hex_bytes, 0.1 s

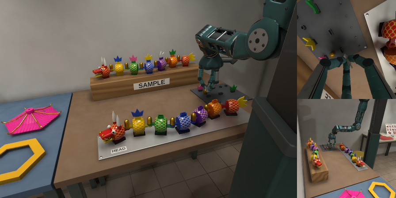R 259 337 722, 2 100 1, -65 2 -76, 2, tips 0 -8 152, 11 6 153, -7 4 152. Base. Camera 1187, -2 47 88, 100 5 0

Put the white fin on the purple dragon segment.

83292C7848067FC779FFF8008008007F47FA7FA800800800800800800
